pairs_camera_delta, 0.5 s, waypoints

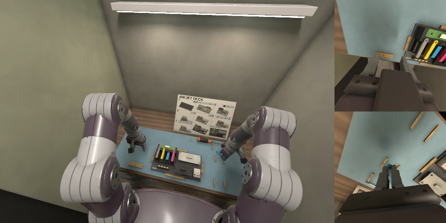R 359 288 777, 1 71 70, -85 38 -38, 13. L -173 223 759, 1 71 70, 98 15 -16, 60. Base. Camera 836, 0 -71 -70

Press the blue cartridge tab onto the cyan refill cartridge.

R: position x=-93 y=-15 z=+3 rotation rx=-0.2 ry=-26.1 rz=-24.8 grip=-13 | L: position x=-3 y=+0 z=+0 rotation rx=-0.1 ry=-0.3 rz=+0.3 | base forward=+0 left=+0 turn_left=+0.0
